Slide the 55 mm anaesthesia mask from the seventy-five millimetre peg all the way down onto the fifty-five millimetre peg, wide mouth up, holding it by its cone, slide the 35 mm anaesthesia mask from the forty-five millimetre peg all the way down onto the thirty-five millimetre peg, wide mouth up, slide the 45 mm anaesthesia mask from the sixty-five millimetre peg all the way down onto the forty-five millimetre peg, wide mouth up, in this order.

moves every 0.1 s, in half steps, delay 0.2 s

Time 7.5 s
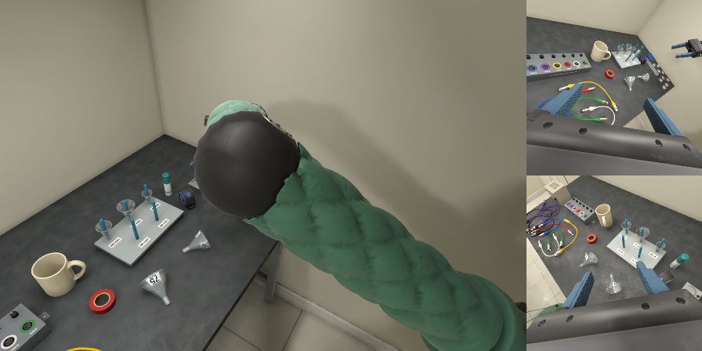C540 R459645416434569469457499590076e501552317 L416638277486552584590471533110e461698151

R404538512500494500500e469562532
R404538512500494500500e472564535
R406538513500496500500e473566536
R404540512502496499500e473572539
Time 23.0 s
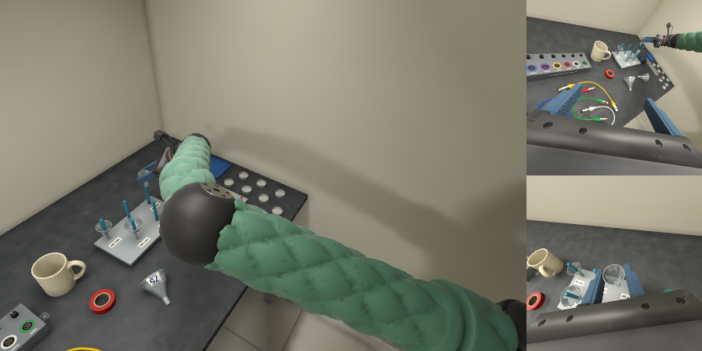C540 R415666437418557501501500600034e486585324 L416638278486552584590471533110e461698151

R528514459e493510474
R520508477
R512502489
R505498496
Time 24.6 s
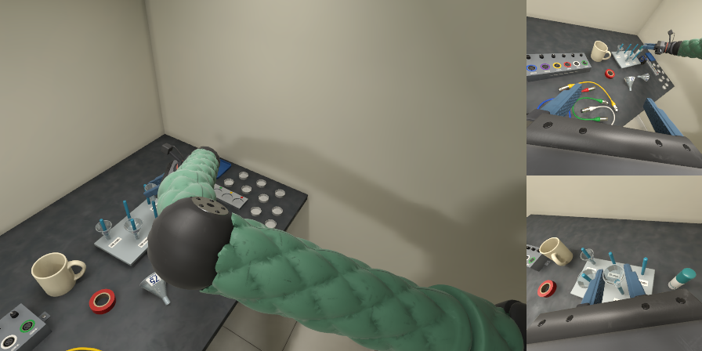C540 R422669426418558501501501600034e486582313 L416638277486552584590471533110e461698151

R500502500
R501506502
R503510500
R503512500
R503518500
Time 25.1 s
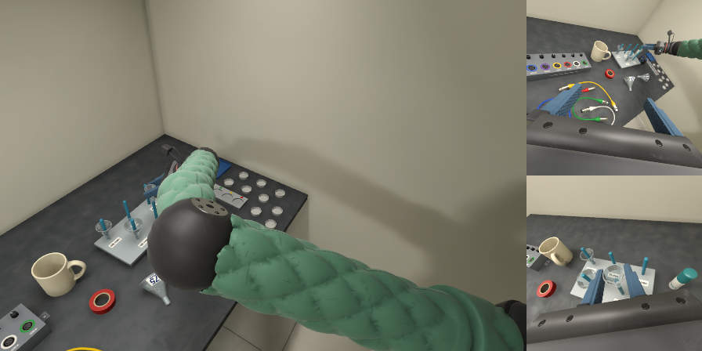C540 R422670426418558501501501600034e485582313 L416638277486552584590471533110e461698151

R503532500
R503548500
R503562503e487548522
R503568503e489550523
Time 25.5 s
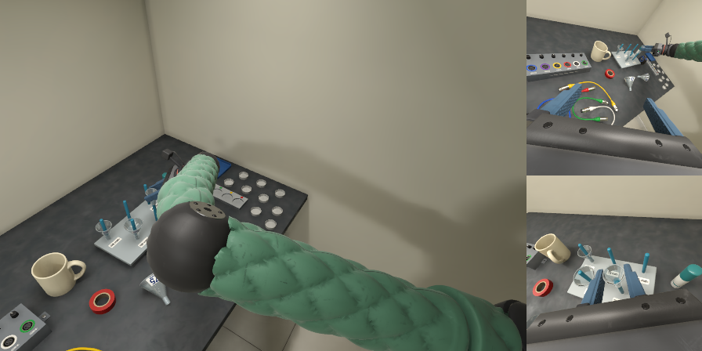C540 R422675425418558501501500600034e485585314 L416638277486552584590471533110e461698151

R504558502e489550520
R504544502e492540515
R503526500e493532514
R503512500e496522511
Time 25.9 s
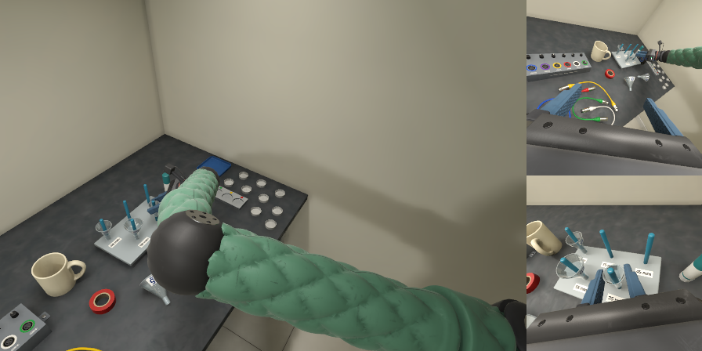C540 R422689426418557501501501600034e483593317 L416638278486552584590471533110e461698151

R503504500
hold
hold
hold
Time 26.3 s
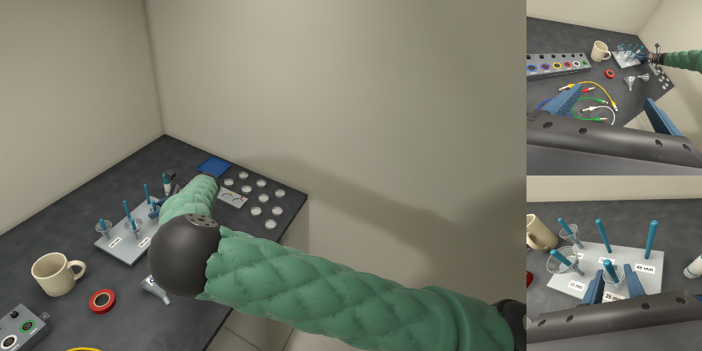C540 R422693425418557501501501600034e482596318 L416638277486552584590471533110e461698151

R503498500500500500517
hold
hold
hold
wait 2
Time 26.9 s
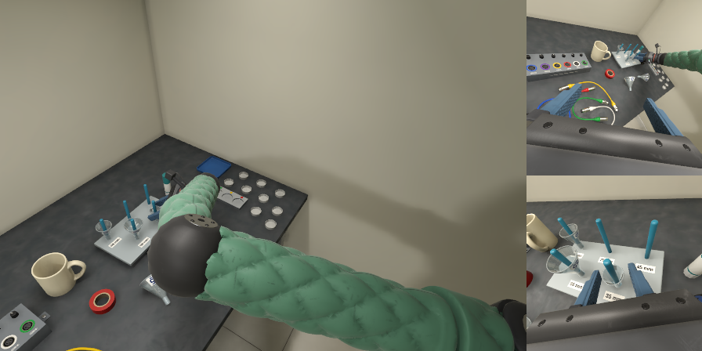C540 R422694425418557501501500600051e482596318 L416638277486552584590471533110e461698151

hold
hold
hold
R503492503
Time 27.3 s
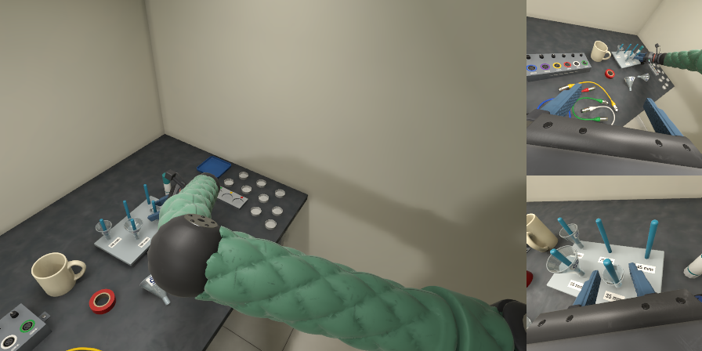C540 R422694425418558501501500600051e482596318 L416638277486552584590471533110e461698151

R503482503
R503458500
R502438499
R500428497
R496428495502496499500e508472493
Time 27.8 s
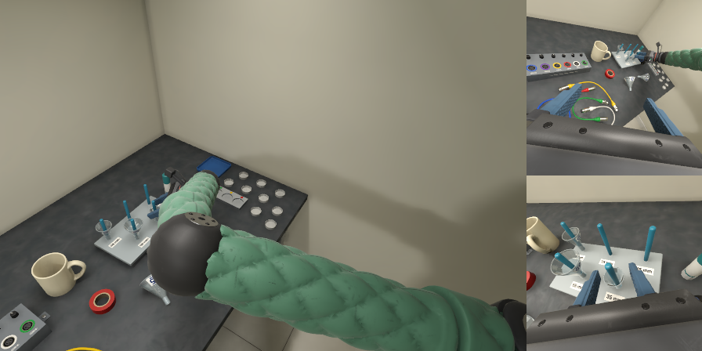C540 R422689426418558501501501600051e483593317 L416638278486552584590471533110e461698151

R481446487502488496500
R466468476502482493504
R454490466502476490500
R443498459502472487505
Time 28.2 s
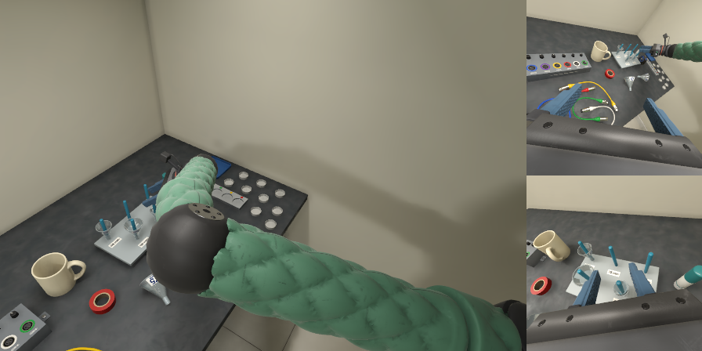C540 R420675424419559498498499600051e484585314 L416638277486552584590471533110e461698151

R439500455504468486500
R442498455504468486500
R442500455504468486500e492536521
R445500458505470488500
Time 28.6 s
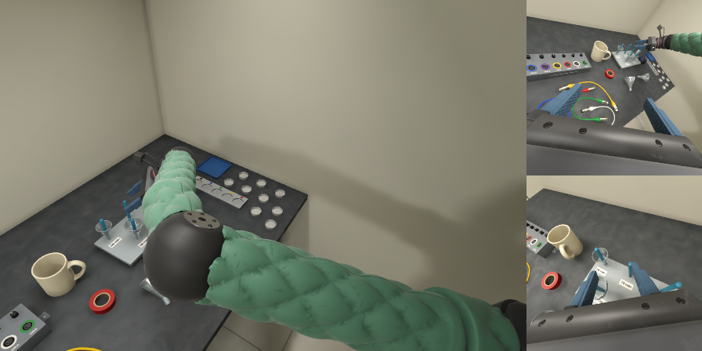C540 R407675415427566484477498597059e483589312 L415638277486552584590471533110e461698151

R451506463502474490500
R461514470501478492503
R476522481500486494500
R489528491502492499500
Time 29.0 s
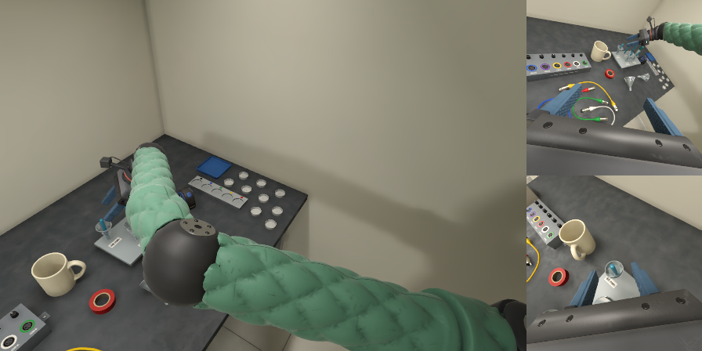C540 R395676406439574470456499590059e482594314 L416638277486552584590471533110e461698151

R497522497
R503512500
hold
R503500500
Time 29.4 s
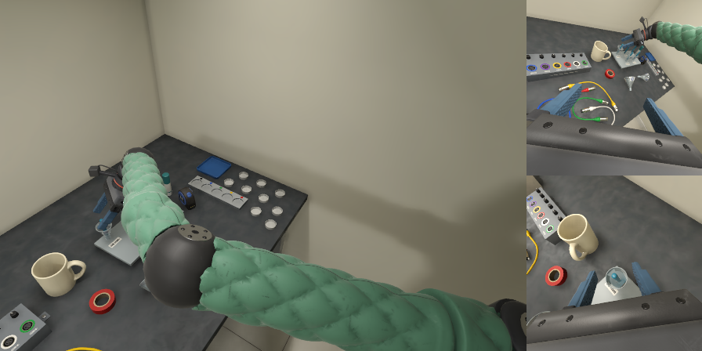C540 R391681403444575466449500586062e481599316 L416638277486552584590471533110e461698151

hold
hold
hold
R504504502
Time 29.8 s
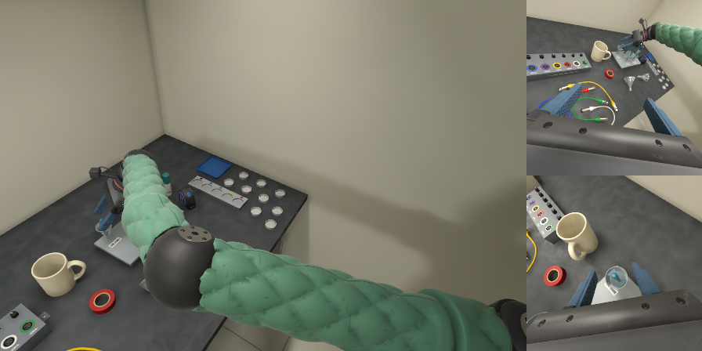C540 R391682403443575466449500586062e481600316 L416638277486552584590471533110e461698150

R504514502
R503530500e495532525
R503542500e497534524
R504534502
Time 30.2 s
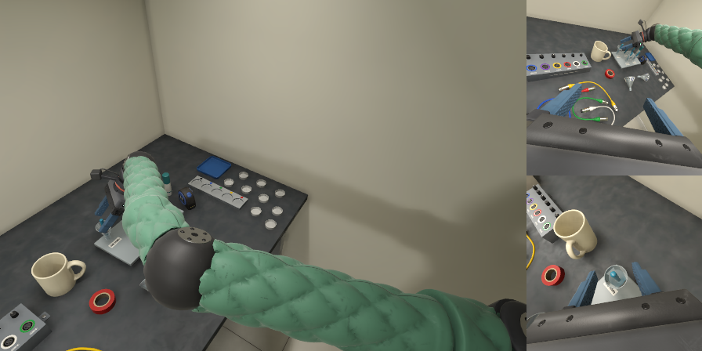C540 R391685403443575467449500586062e481601316 L416638277486552584590471533110e461698151

R503518503
R503506500
R503500500
hold
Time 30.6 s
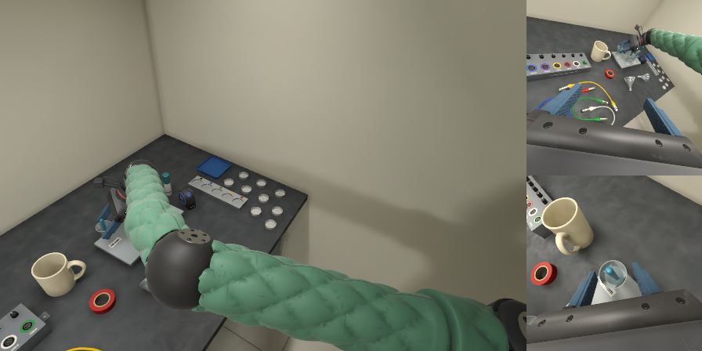C540 R391692403443575466449500586062e480604317 L416638277486552584590471533110e461698151

R503498500500500500479
hold
hold
R504496502500500500495
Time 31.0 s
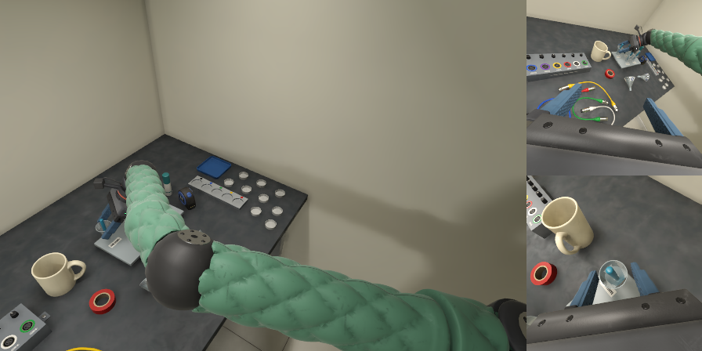C540 R391692403443575467449500586047e480604317 L416638277486552584590471533110e461698150

hold
hold
R501498502
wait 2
R503488500
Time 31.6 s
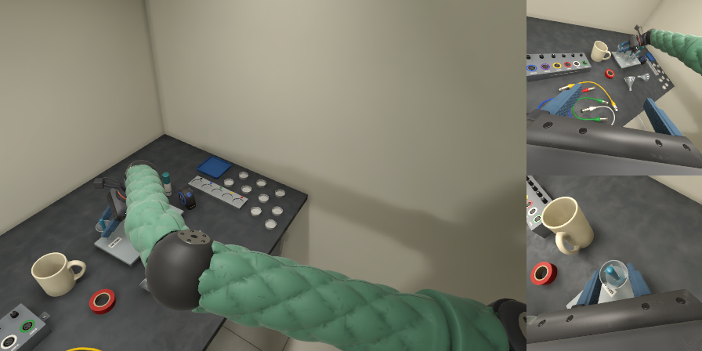C540 R391692403444575466449500586044e480604317 L416638277486552584590471533110e461698151

R503476500
R503448500
R504420502
R504402502e508468506
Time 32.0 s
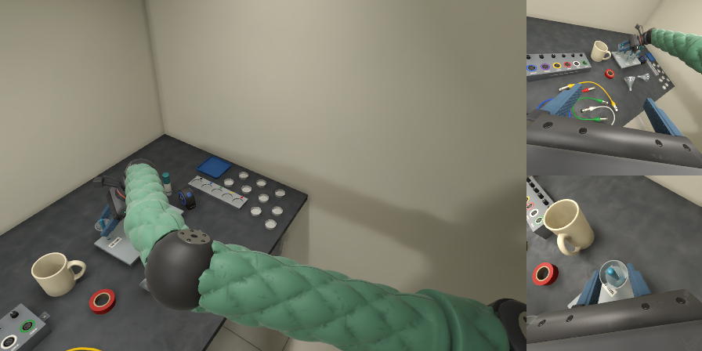C540 R391690403443575467449500586044e480603317 L416638277486552584590471533110e461698151

R504404502e509468511
R506422510e507482518
R513448524e505496530
R525474550e505508551
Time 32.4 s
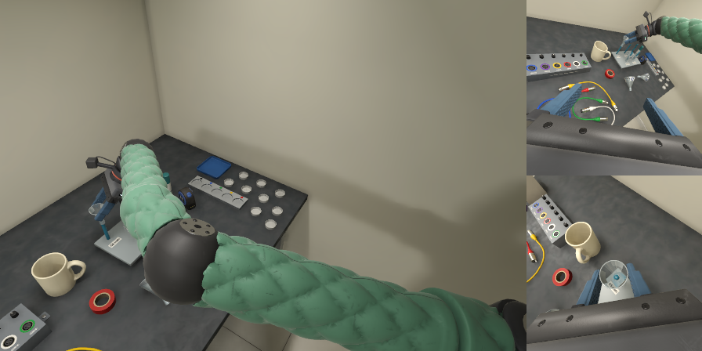C540 R391671403443575467449499586044e482594315 L416638277486552584590471533110e461698151

R539492572e505518570
R547498587e509522580
R549498593e511526589
R551502591e515528590
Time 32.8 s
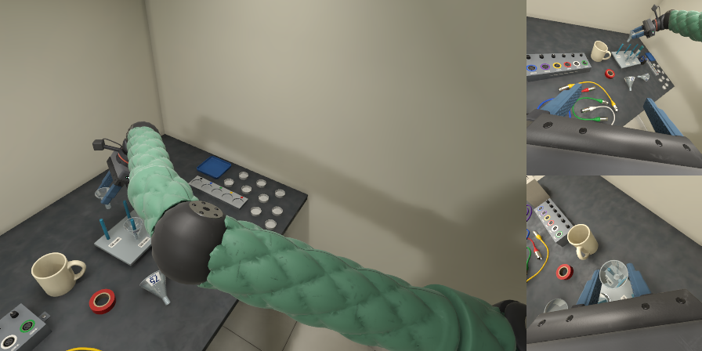C540 R396665413444576467449500586044e484591322 L416638277486552584590471533110e460698151

R549506590e516532592
R544508581500502500500e514538583
R534510563e514536570
R521508540e511530552
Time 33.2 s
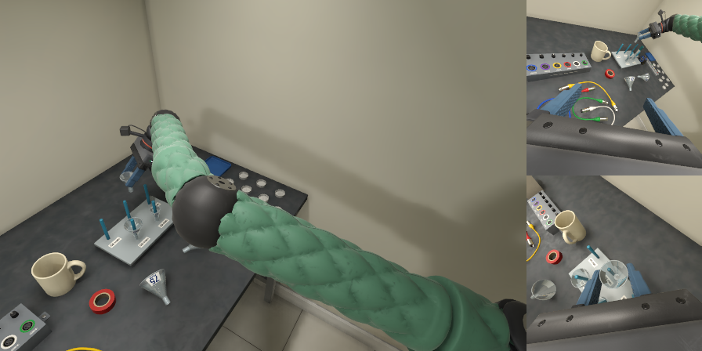C540 R406666433444575466449500586044e487593339 L416638277486552584590471533110e461698150

R513502521
R507498505
hold
R502496499
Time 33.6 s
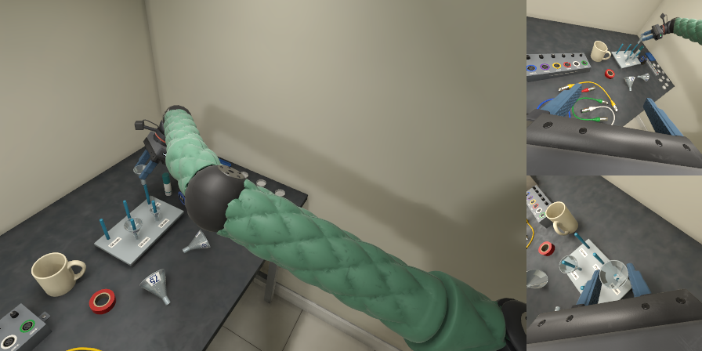C540 R411668443443575467449500586044e490595347 L416638278486552584590471533110e461698150

hold
R503498500
hold
hold
hold
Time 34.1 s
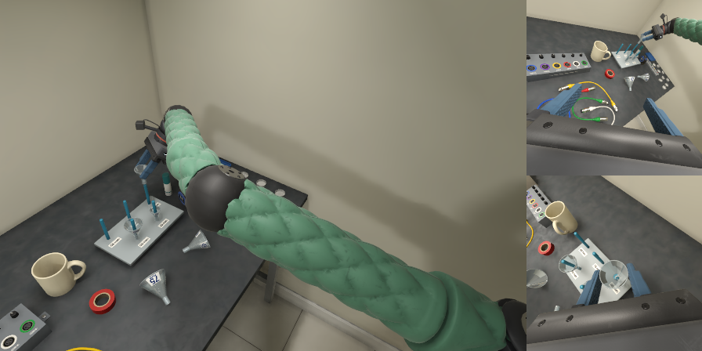C540 R411668443443575467449500586044e490595347 L416638278486552584590471533110e461698150

hold
hold
R502496499
hold
R502496499
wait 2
R504500499
R506502498
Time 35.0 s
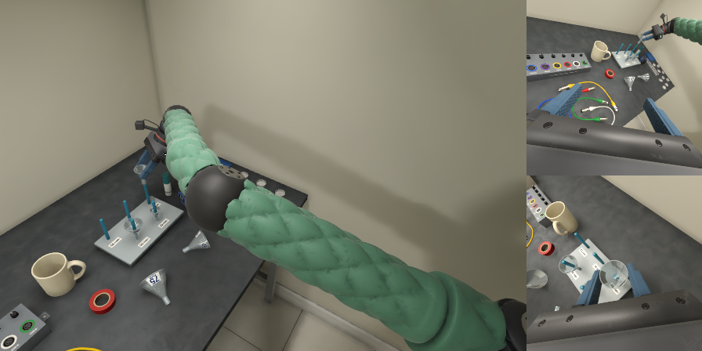C540 R411668443443575467449500586044e490595347 L416638278486552584590471533110e461698150

R504506499
R503508500
R503512500
R503518500
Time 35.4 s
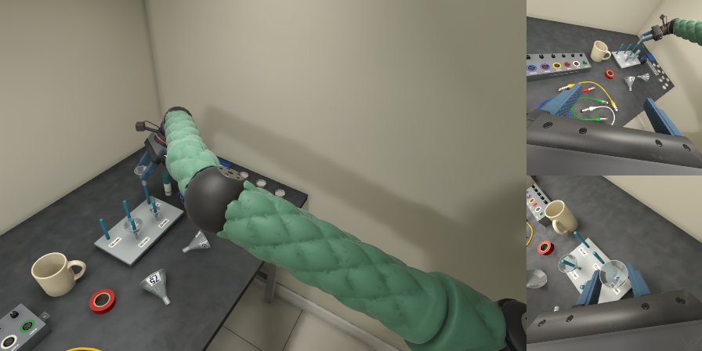C540 R411669443443575467449500586044e489596347 L416638278486552584590471533110e461698150

R503532500
R503548500
R504562499e497552524
R503564500e500550524
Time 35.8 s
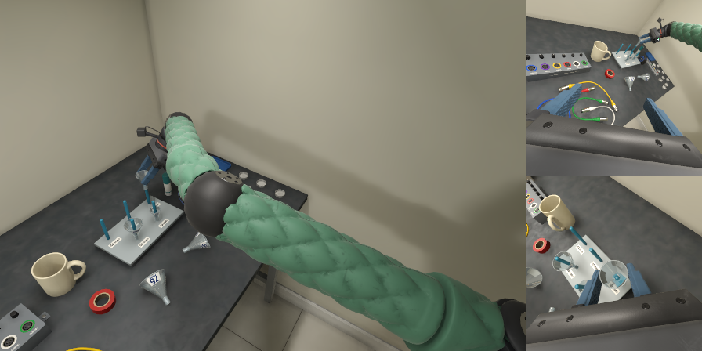C540 R411675443443576467449500586044e489599347 L416638277486552584590471533110e461698150

R503554500
R503544497
R502526499
R502512499
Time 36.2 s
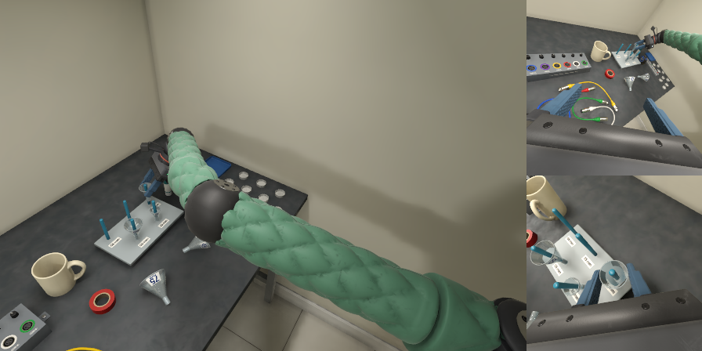C540 R411689443443575467449500586044e488606349 L416638278486552584590471533110e461698150

hold
hold
R503496500
hold
R503498500500500500517
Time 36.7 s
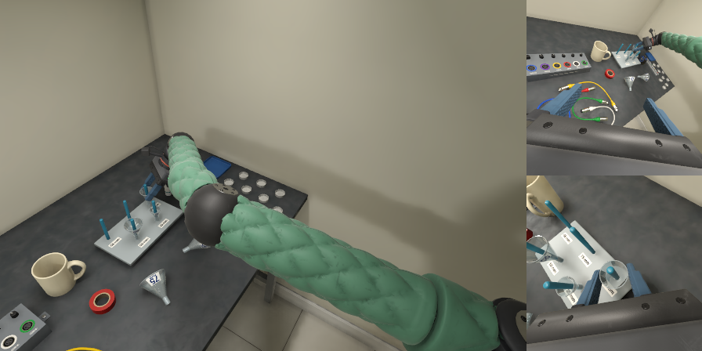C540 R411692443443575467449500586044e488608349 L416638278486552584590471533110e461698150

hold
hold
hold
R502496499
R502492499
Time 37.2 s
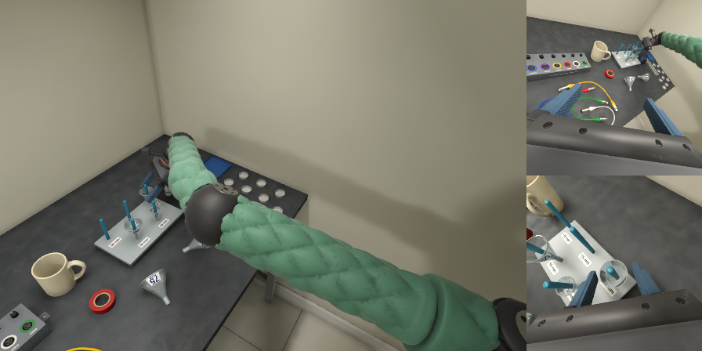C540 R411692443443576467449500586061e488608349 L416638278486552584590471533110e461698150

R503484500
R503464500
R504446499
R509426498e507476508
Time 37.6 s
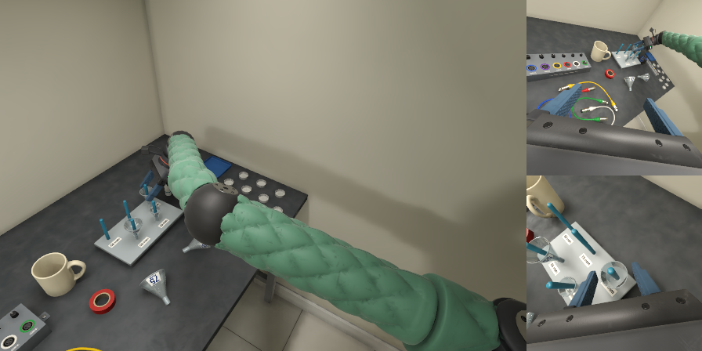C540 R411690443443576467449500586061e488608349 L416638278486552584590471533110e461698150

R514416498498500501500e509466508
R531408499498500504500e510460502
R548408498497498505500e510460496
R565416496495500507500e511456498
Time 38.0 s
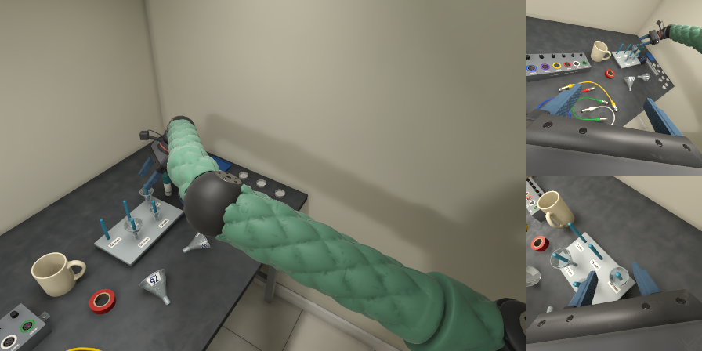C540 R413674443443575466449500586061e489599347 L416638278486552584590471533110e461698150

R578424495495500507500e514452498
R583446494494498508500e514462501
R585466494494498508500e514472507
R581484496494500508500
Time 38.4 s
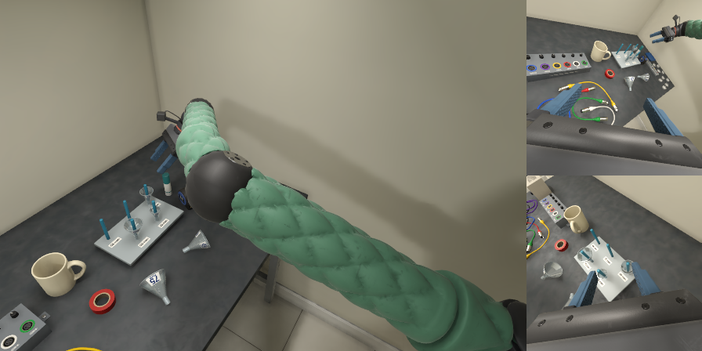C540 R428657442439571465449499586061e492585343 L416638277486552584590471533110e461698150

R573494495494500508500
R558498497
R538498498497498503500
R521498497
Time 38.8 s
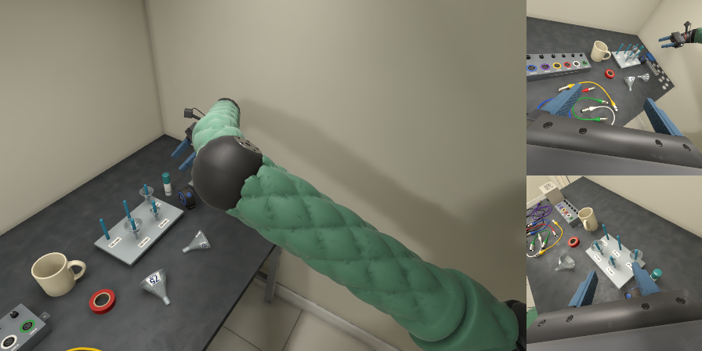C540 R444654441434565462450500586061e494577342 L416638278486552584590471533110e461698150

R511498498
hold
hold
hold
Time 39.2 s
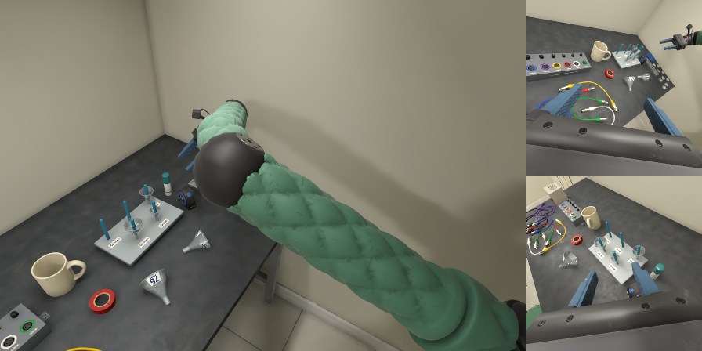C540 R448654440434564461449500586061e495576343 L416638278486552584590471533110e461698151

R503498500
hold
hold
hold
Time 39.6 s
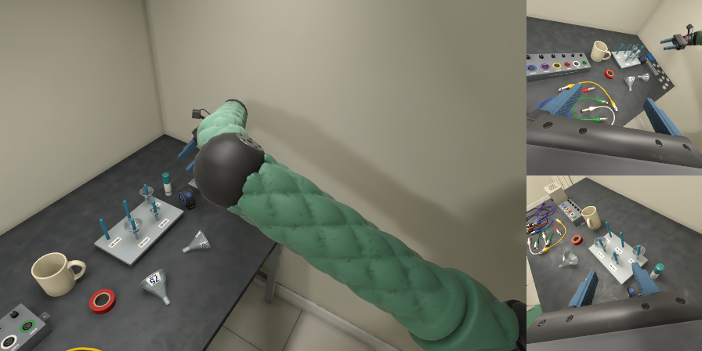C540 R448654441434564461449500586061e495576343 L416638278486552584590471533110e461698151

hold
hold
hold
hold
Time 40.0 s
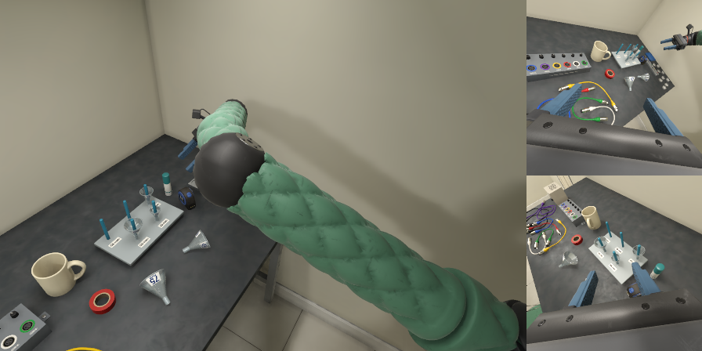C540 R448654441434564461449500586061e495576343 L416638278486552584590471533110e461698151

done
